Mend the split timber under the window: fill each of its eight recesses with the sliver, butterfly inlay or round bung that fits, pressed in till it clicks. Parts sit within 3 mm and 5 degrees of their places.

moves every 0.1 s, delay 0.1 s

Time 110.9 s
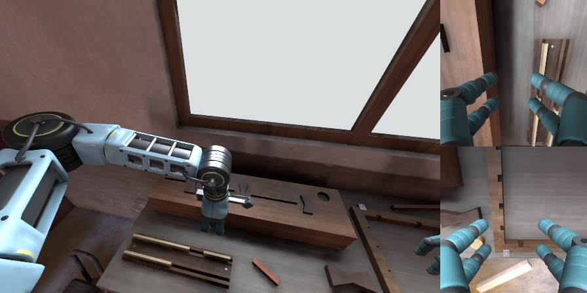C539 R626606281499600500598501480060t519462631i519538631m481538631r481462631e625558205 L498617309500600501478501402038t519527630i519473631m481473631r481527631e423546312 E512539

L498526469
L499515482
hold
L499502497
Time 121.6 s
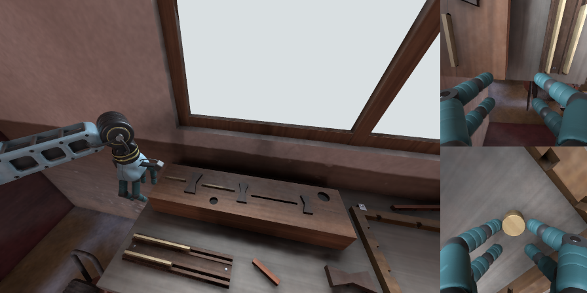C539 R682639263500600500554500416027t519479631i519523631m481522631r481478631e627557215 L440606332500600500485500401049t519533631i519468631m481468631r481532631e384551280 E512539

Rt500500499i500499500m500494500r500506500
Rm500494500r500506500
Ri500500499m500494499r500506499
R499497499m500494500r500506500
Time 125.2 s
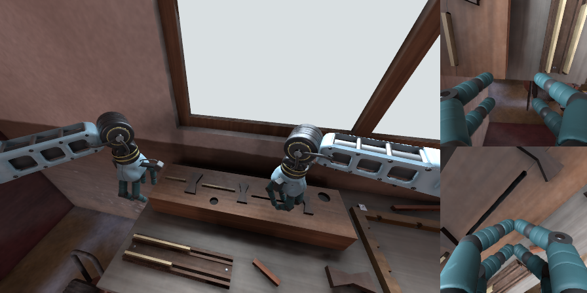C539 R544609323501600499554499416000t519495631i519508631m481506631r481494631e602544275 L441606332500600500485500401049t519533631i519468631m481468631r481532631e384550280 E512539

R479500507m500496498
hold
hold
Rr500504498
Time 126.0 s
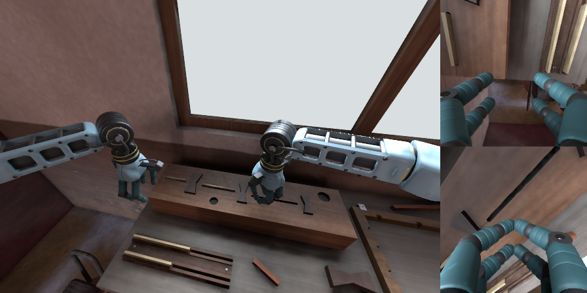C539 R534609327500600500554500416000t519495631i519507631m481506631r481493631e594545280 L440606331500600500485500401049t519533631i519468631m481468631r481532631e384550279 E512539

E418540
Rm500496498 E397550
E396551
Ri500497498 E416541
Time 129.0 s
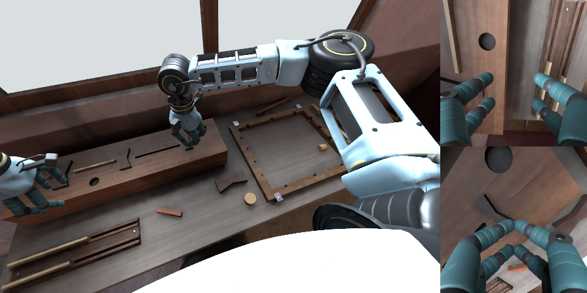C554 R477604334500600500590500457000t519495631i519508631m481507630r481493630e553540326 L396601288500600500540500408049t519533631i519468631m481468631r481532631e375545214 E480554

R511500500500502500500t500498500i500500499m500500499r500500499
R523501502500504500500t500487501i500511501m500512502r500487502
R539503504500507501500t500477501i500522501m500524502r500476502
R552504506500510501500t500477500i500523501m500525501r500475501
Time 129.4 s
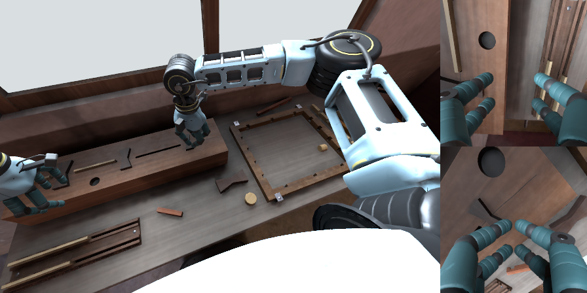C554 R482605334500600500589500455009t519487631i519512631m481512631r481488631e556540326 L396601288500600500540500408049t519533631i519468631m481468631r481532631e376545214 E480554

R561505507499512501500i500516500
R566505507499513500500m500508499r500492499
R568505507499513500500t500499500r500498499
R568506507500513500500i500501500
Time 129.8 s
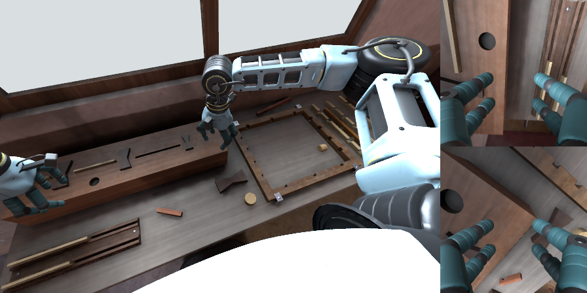C554 R502607337498600500582501443047t519468631i519531631m481532631r481467631e575541323 L396601288500600500540500408049t519533631i519468631m481468631r481532631e375545214 E480554

R568507508500513500500m500499500r500501500
R568509508499513500500i500499500e551507468
R568510508499512500500
R567511507499512500500
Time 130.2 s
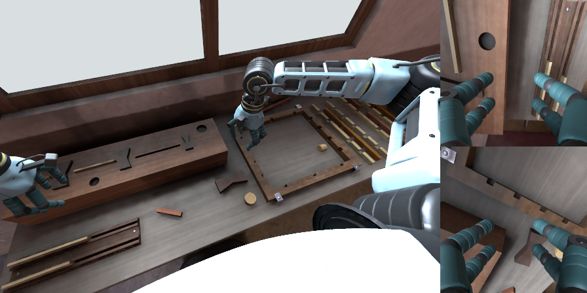C554 R524609340497600500572502431047t519469631i519532631m481532631r481468631e595544313 L396601288500600500540500408049t519533631i519468631m481468631r481532631e375545214 E480554

R567512507499513500500m500499500r500501500
R567512507499513500500
R568512508499513500500
R568512507500513500500
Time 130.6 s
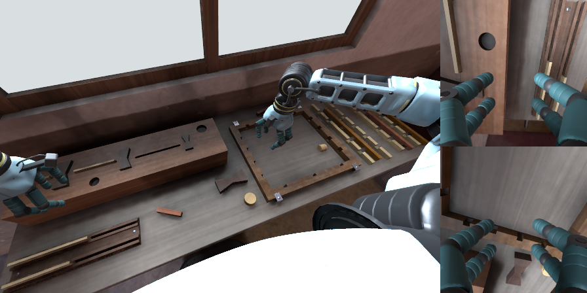C554 R547613342496600499561502421046t519469631i519531631m481531631r481469631e609548299 L396601288500600500540500408049t519533631i519468631m481468631r481532631e375545214 E480554

R567512507500513499500
R567512507500513499500
R566512507499513499500
R567512508499513500500
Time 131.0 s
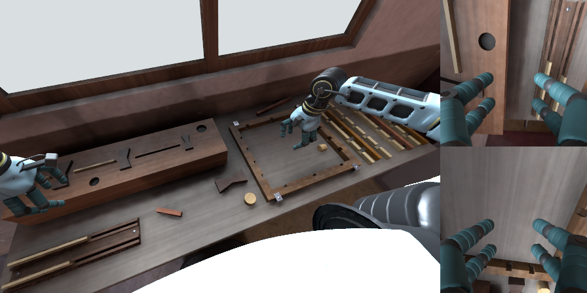C554 R570618345495600499548502412046t519469631i519531631m481531631r481469631e617551286 L395601288500600500540500408049t519533631i519468631m481468631r481532631e375545214 E480554

R567513508499512500500e506505479
R566512508500512500500e505506484
R564512507500512500500
R560511506500512500500
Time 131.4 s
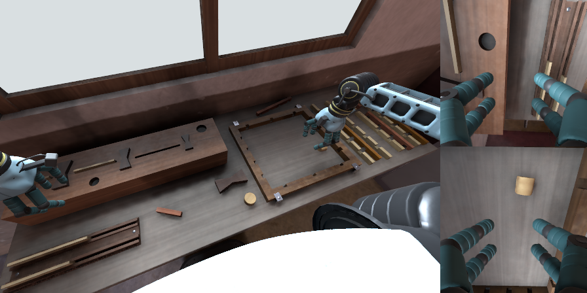C554 R593622348494600499534501406046t519469631i519531631m481531631r481469631e620552278 L395601288500600500540500408049t519533631i519468631m481468631r481532631e375545214 E480554

R549509505499510499500
R536506504500507499500
R520503502500504499500
hold
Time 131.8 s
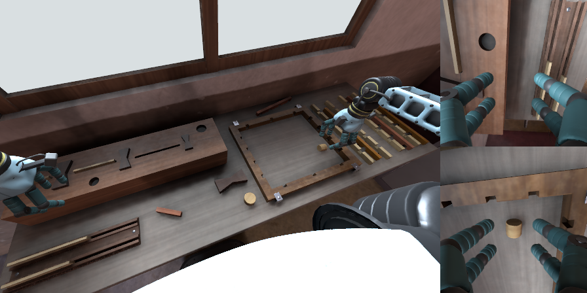C554 R609625350494600498524500403046t519469631i519531631m481531631r481469631e620553276 L395601288500600500540500408049t519533631i519468631m481468631r481532631e375545214 E480554

R502499499
hold
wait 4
R498499499
hold
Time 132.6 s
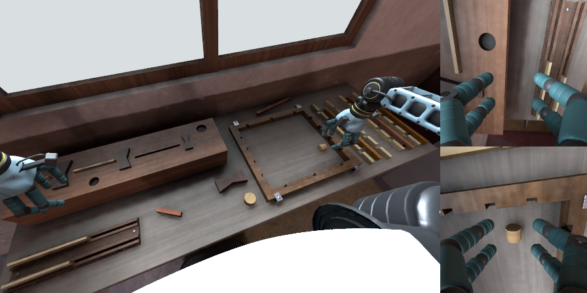C554 R610625350494600499523500403046t519469631i519531631m481531631r481469631e620553276 L395601288500600500540500408049t519533631i519468631m481468631r481532631e375545214 E480554

hold
hold
R500504499500498499500t500501500i500499500
R499509499501496498500t500504499i500493499m500494499r500506499
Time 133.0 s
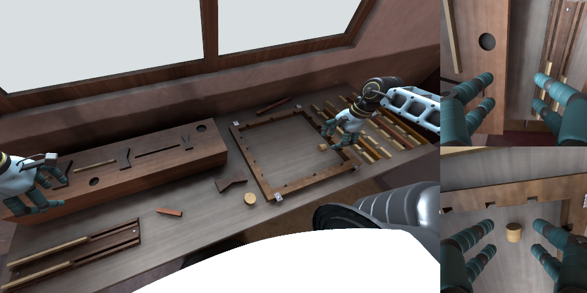C554 R610625350494600499523500403046t519469631i519531631m481531631r481469631e620553276 L395601288500600500540500408049t519533631i519468631m481468631r481532631e375545214 E480554

R499516500501494497500t500503500i500497500m500496500r500504500
R499520500501493497500t500504500i500493499m500493499r500507499
R500521500t500500501i500499500m500500501r500500501
R500520499t500500501i500501500m500501500r500499500
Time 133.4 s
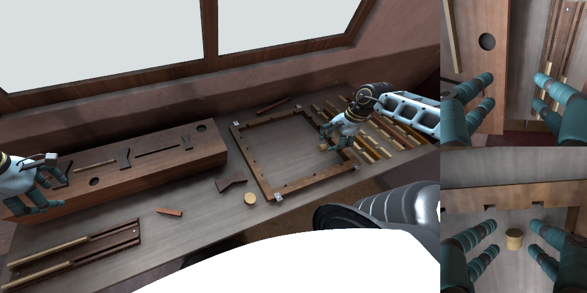C554 R610631350497600499530500404037t519473631i519526631m481526631r481474631e620552278 L395601288500600500540500408049t519533631i519468631m481468631r481532631e375545214 E480554

R500515499t500499500
R499511499m500501500r500499500
hold
hold
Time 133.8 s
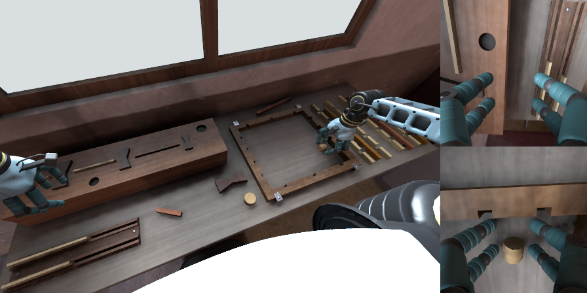C554 R609636350498600499531500405039t519472631i519527631m481528631r481472631e619552280 L395601288500600500540500408049t519533631i519468631m481468631r481532631e375545214 E480554

R500500499
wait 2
Rt500512500i500488500m500488500r500512500
hold
Rt500512500i500489500m500488500r500512500
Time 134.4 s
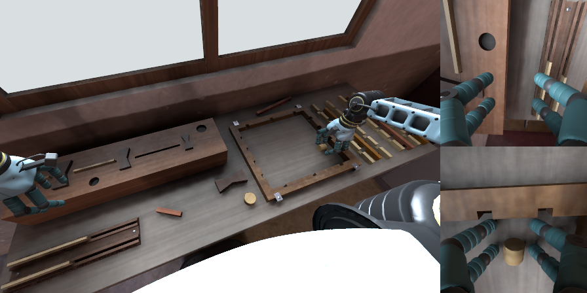C554 R610637350498600499531500405035t519474631i519526631m481526631r481474631e619552280 L395601288500600500540500408049t519533631i519468631m481468631r481532631e375545214 E480554

Rt500502499i500496499m500496499r500504499
Rt500503498i500493497m500490496r500510496
Rt500505496i500489494m500484493r500516493
Rt500506497i500489495
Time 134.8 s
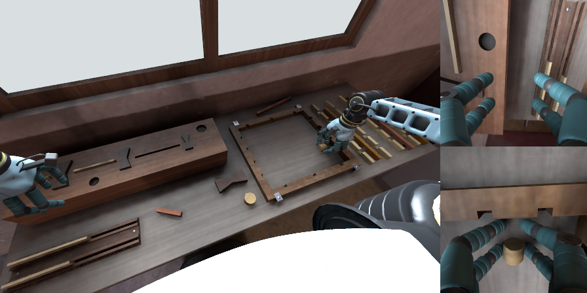C554 R610637350498600499531500405015t519484630i519515630m481520632r481480632e619552280 L395601288500600500540500408049t519533631i519468631m481468631r481532631e375545214 E480554

Ri500493497
Rt500501500i500498499
hold
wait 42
R500497499501500498500
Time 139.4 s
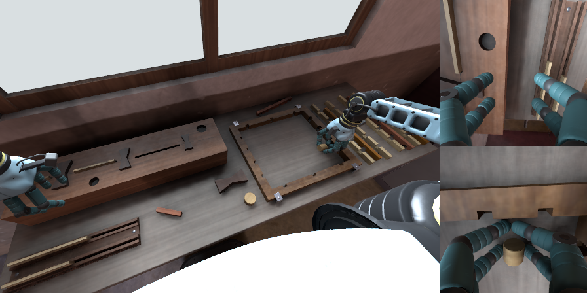C554 R609637350498600499531500405000t519489628i519506626m481519631r481481631e619552280 L395601288500600500540500408049t519533631i519468631m481468631r481532631e375545214 E480554

R499493499502500495500
R498490498503500491500
R497490498504500487500
R497492498506500483500
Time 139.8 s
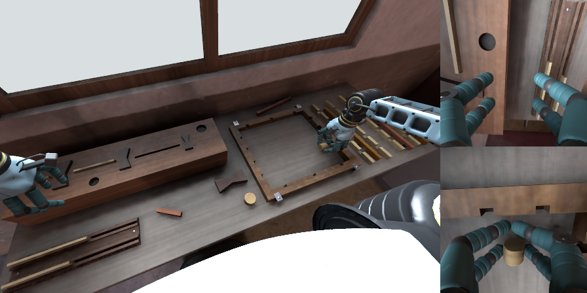C554 R609635350505600501531500405000t519489628i519506626m481519631r481481631e620552279 L395601288500600500540500408049t519533631i519468631m481468631r481532631e375545214 E480554

R496495498506500480500
R496496498507500479500
R495497498507500479500
R496497498507500479500
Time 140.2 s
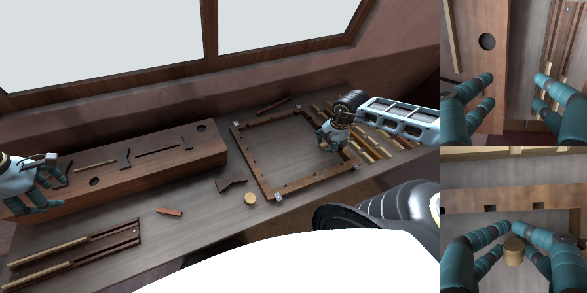C554 R609633350527596508530500405000t519489628i519506626m481519631r481481631e620552279 L395601288500600500540500408049t519533631i519468631m481468631r481532631e375545214 E480554

R495498498507500479500
R495498498507500479500
R495498498507500479500
R496498498507500479500
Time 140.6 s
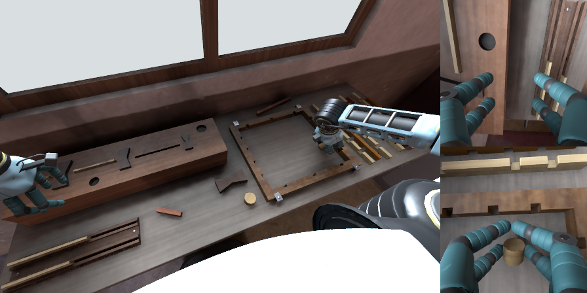C554 R608632350550585516530500405000t519489628i519506626m481519631r481481631e619552282 L395601288500600500540500408049t519533631i519468631m481468631r481532631e375545214 E480554

R496498498507500479500
R496498498507500479500
R496498498506500480500e486503527
R497499498505499482500
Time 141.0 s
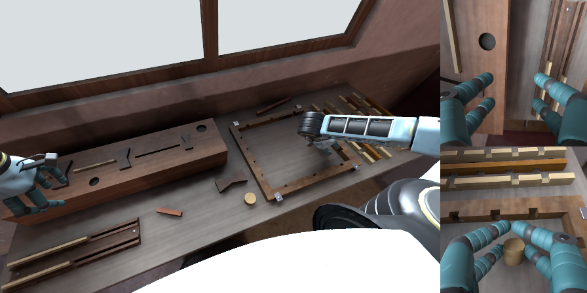C554 R607631349570568522530500405000t519489628i519506626m481519631r481481631e615554289 L396601288500600500540500408049t519533631i519468631m481468631r481532631e375545214 E480554

R498501499505499486500
R497504498503500490500
R496506498
R495505498
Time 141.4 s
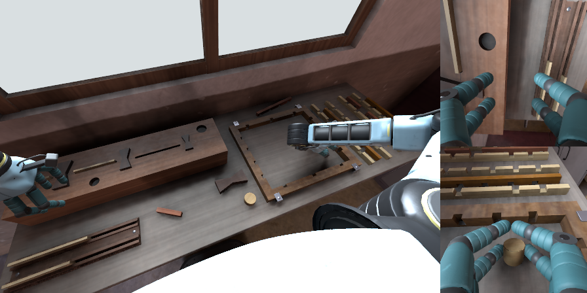C554 R606632349579556526531500405000t519489628i519506626m481519631r481481631e611555297 L396601288500600500540500408049t519533631i519468631m481468631r481532631e375545214 E480554

hold
R499501498500500500500
hold
hold
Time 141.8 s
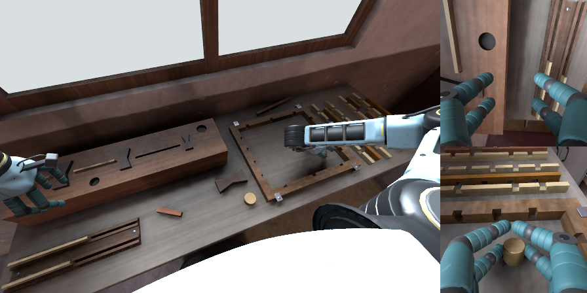C554 R605633349580554526531500405000t519489628i519506626m481519631r481481631e609556299 L396601288500600500540500408049t519533631i519468631m481468631r481532631e375545214 E480554

hold
R500500499500500500500
hold
hold
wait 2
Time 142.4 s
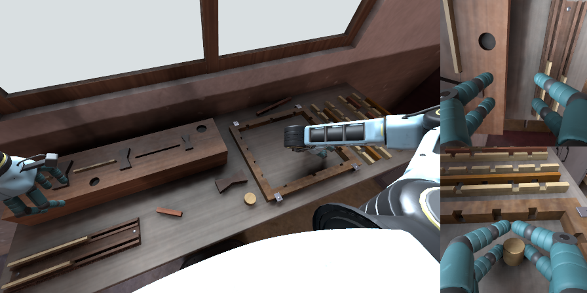C554 R605633349580554526531500405000t519489628i519506626m481519631r481481631e609556299 L396601288500600500540500408049t519533631i519468631m481468631r481532631e375545214 E480554

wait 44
Rt500499500i500501501m500486495r500514495
Rt500493502i500509503m500494498r500506498
Rt500483503i500521505m500507500r500493500
Rt500479502i500526504m500514500r500486500
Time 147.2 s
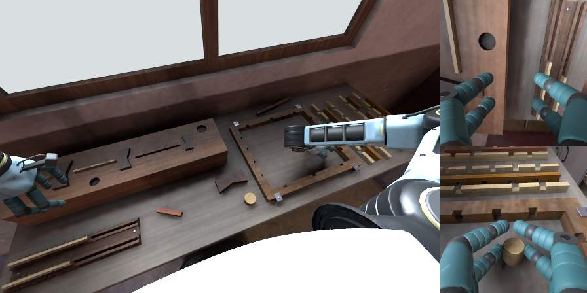C554 R605633349580554526531500405008t519485629i519510627m481520631r481480631e609556299 L396601288500600500540500408049t519533631i519468631m481468631r481532631e375545214 E480554

Rt500484501m500515500r500485500
Ri500512501m500510500r500490500
Rr500496500
Rm500501500
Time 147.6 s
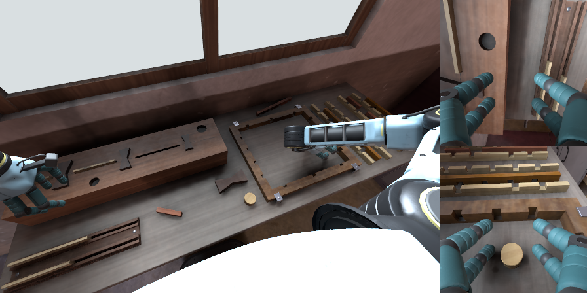C554 R605633349580554526531500405049t519467631i519532631m481533631r481466631e609556299 L396601288500600500540500408049t519533631i519468631m481468631r481532631e375545214 E480554

R501499499500500501500
R501496500499500504500
R502493500498500508500
R502489500497500511500
R502487500496500513500
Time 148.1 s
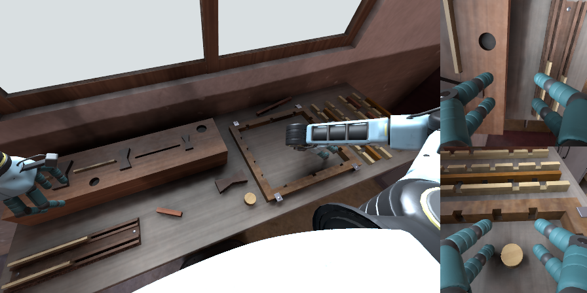C554 R605632349578558525531500405051t519466631i519533631m481534631r481466631e611555297 L396601288500600500540500408049t519533631i519468631m481468631r481532631e375545214 E480554

R503486500496500514500
R502487500495500515500
R501489499494500516500
R498491498493499518500
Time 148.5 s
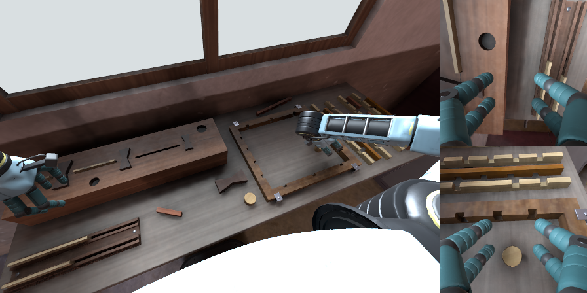C554 R606628349567571522531500405051t519466631i519533631m481534631r481466631e616553289 L396601288500600500540500408049t519533631i519468631m481468631r481532631e375545214 E480554

R496493497493499520500
R494494497493499522500
R493495497493499523500
R493496497492499523500
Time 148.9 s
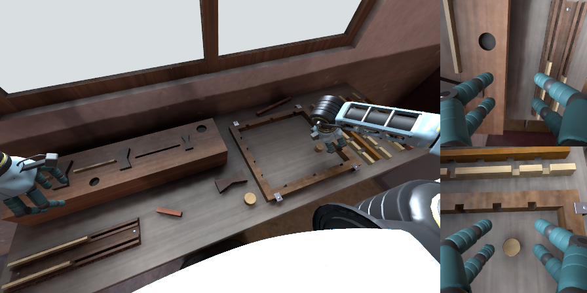C554 R604626349549586516532499405051t519466631i519533631m481534631r481466631e619552281 L395601288500600500540500408049t519533631i519468631m481468631r481532631e375545214 E480554

R493497497492499523500e503504487
R493497497492499523500
R493497497493499523500
R494497497493499521500
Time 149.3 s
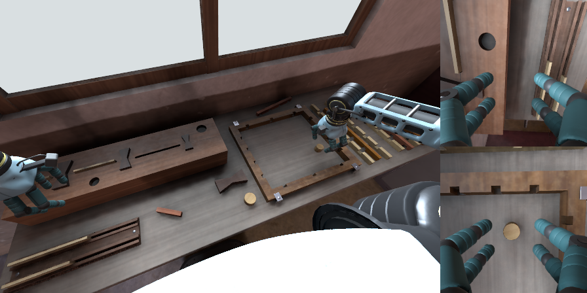C554 R601625348524597507533499406051t519466631i519533631m481534631r481466631e620553277 L395601288500600500540500408049t519533631i519468631m481468631r481532631e375545214 E480554

R496497497495499517500
R497498498496499512500
hold
R499499499
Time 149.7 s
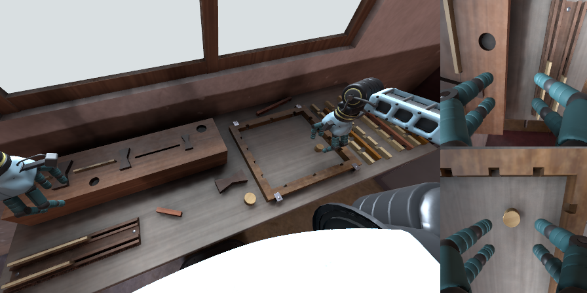C554 R599625347502600501534500406051t519466631i519533631m481534631r481466631e621553275 L395601288500600500540500408049t519533631i519468631m481468631r481532631e375545214 E480554

hold
hold
R498508499t500505500i500495500m500495500r500505500
R496517500
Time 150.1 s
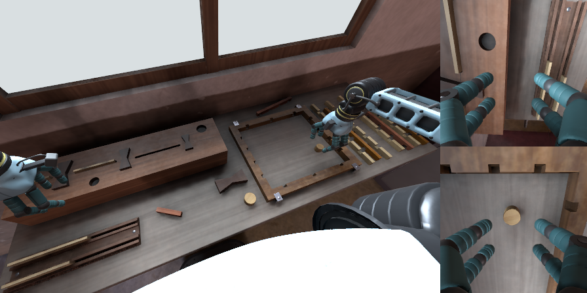C554 R599624347500600500535500406051t519466631i519533631m481534631r481466631e621553275 L395601288500600500540500408049t519533631i519468631m481468631r481532631e375545214 E480554

R496523500i500495500m500495500r500505500
R497521500i500496500m500496500r500504500
R499517499t500506499i500491498m500491498r500509498
R500512499t500502500i500496499m500497499r500503499
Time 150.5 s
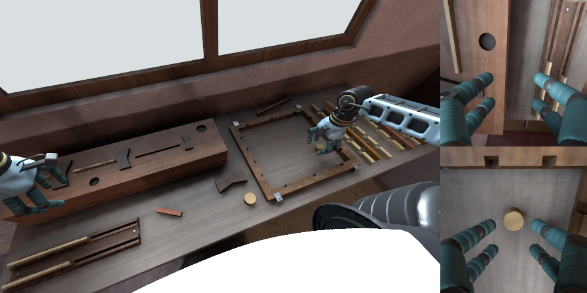C554 R597632347500600499535499406040t519471631i519528631m481528631r481472631e620553278 L395601288500600500540500408049t519533631i519468631m481468631r481532631e375545214 E480554

R500506499501500501500i500501500m500501500r500499500
R500502499t500498501
Rm500503501
hold
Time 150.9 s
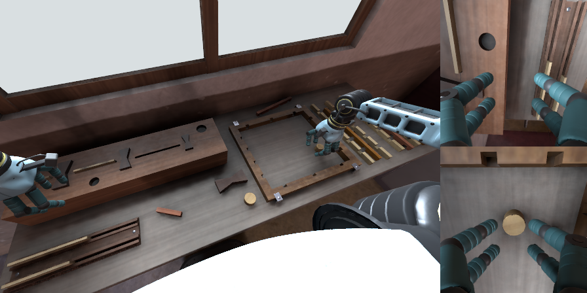C554 R597634347500600500535500406037t519473631i519526631m481527630r481473630e620553279 L395601288500600500540500408049t519533631i519468631m481468631r481532631e375545214 E480554

hold
Rt500512500i500489500m500489500r500511500
R500500499
Rt500511500i500489500m500488500r500511500
Rt500500499i500501500m500495500r500504500
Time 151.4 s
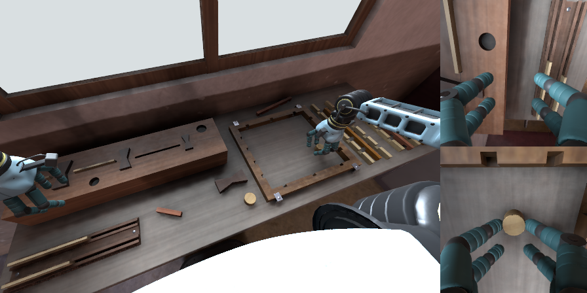C554 R597634347499600500535500406024t519481632i519521631m481519631r481481631e620553278 L395601288500600500540500408049t519533631i519468631m481468631r481532631e375545214 E480554

Rt500502499i500498499m500499500
Rt500507497i500491497m500496498r500504498
Rt500511497i500484495m500490496r500510496
Rt500513496i500480493m500486494r500514494
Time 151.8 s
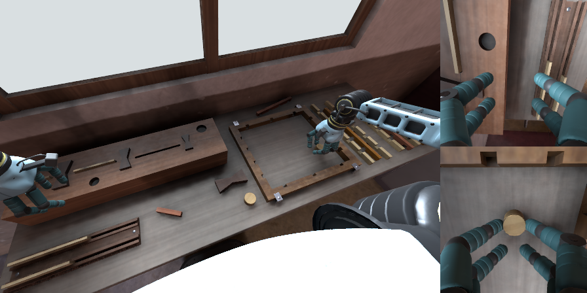C554 R597634347500600500535500406024t519481631i519521631m481516631r481484630e620553278 L395601288500600500540500408049t519533631i519468631m481468631r481532631e375545214 E480554

hold
Rr500506498
R500494499i500481493m500496498
R500484499
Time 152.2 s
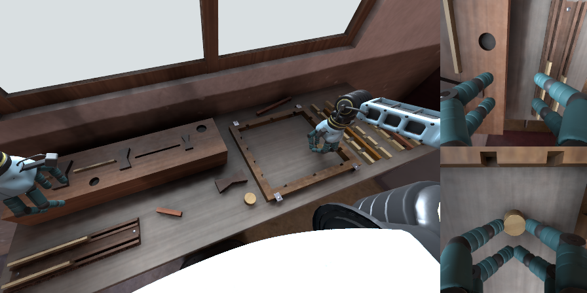C554 R597634347500600500535500406022t519482631i519521631m481506627r481493627e620553278 L395601288500600500540500408049t519533631i519468631m481468631r481532631e375545214 E480554

R496471498
R488460498
R473459497
R455467495
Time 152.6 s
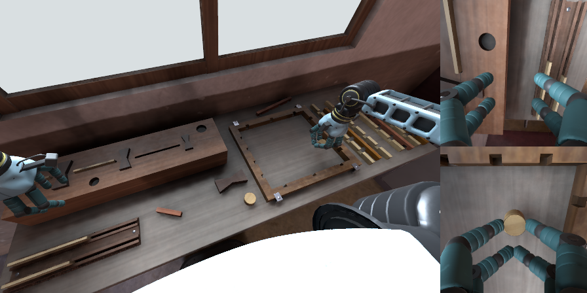C554 R595624347499600501535501406022t519482631i519521631m481506627r481493627e620553276 L395601288500600500540500408049t519533631i519468631m481468631r481532631e375545214 E480554

R440477494
R433482494
R432484494
R432485493
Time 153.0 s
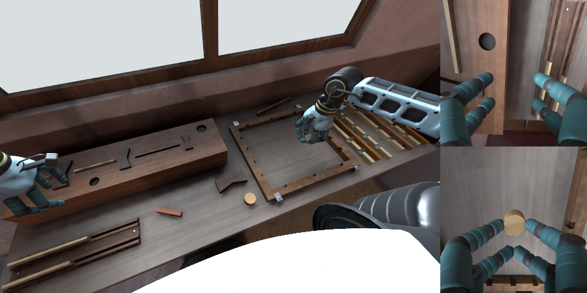C554 R576616345500600501535501406022t519482631i519521631m481506627r481493627e619551281 L395601288500600500540500408049t519533631i519468631m481468631r481532631e375545214 E480554

R432485492
R431485492e475488542 Le501500500
R431484493
R432484493
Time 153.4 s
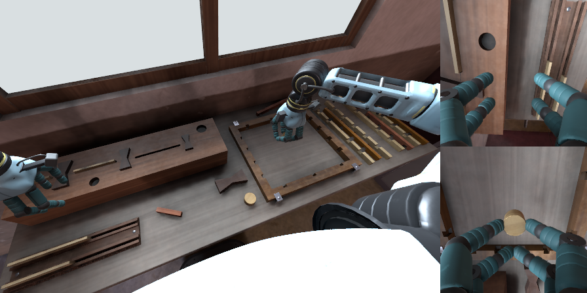C554 R552611343500600500535500406022t519482631i519521631m481506627r481493627e613549294 L396601288500600500540500408049t519533631i519468631m481468631r481532631e375545214 E480554

R432485493
R432486493
R431488493e451485539
R431490493e446486536
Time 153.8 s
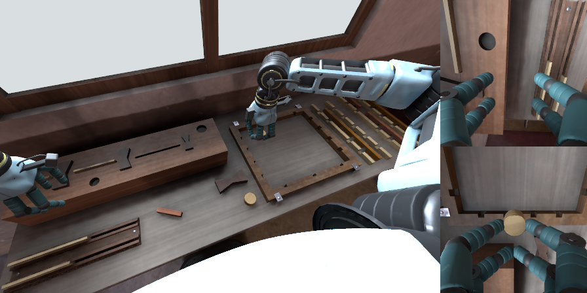C554 R529606341500600500535500406022t519482631i519521631m481506627r481493627e601544308 L396601288500600500540500408049t519533631i519468631m481468631r481532631e375545214 E480554

R430493493e443488532
R430496493e439492528
R430498493
R430500494
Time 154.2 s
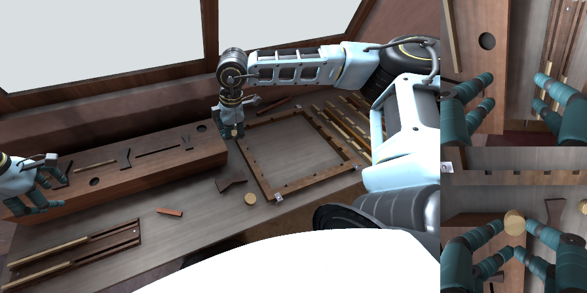C554 R505604339501600500535500406022t519482631i519521631m481506627r481493627e582540320 L396601288500600500540500408049t519533631i519468631m481468631r481532631e375545214 E480554

R431500494
R433501494
R442501494
R454500495
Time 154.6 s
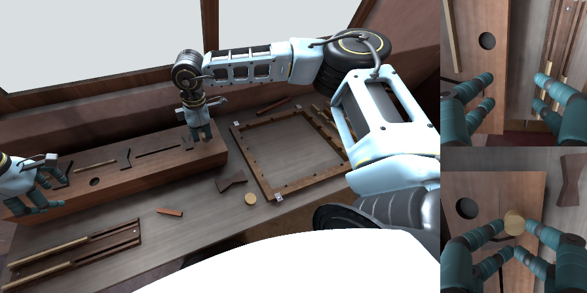C554 R482604337501600500535499406022t519482631i519521631m481506627r481493627e559539325 L396601288500600500540500408049t519533631i519468631m481468631r481532631e376545214 E480554

R470500497
hold
R496500499
hold
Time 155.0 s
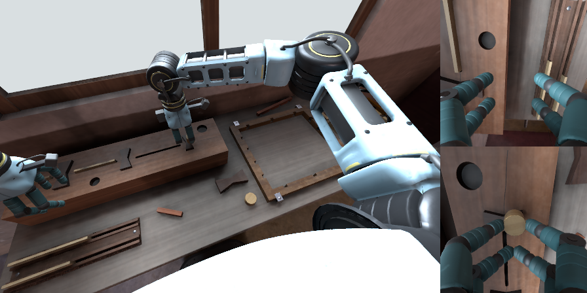C554 R472604336500600500535500406022t519482631i519521631m481506627r481493627e547540325 L396601288500600500540500408049t519533631i519468631m481468631r481532631e376545214 E480554

hold
hold
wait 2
R503499501
hold
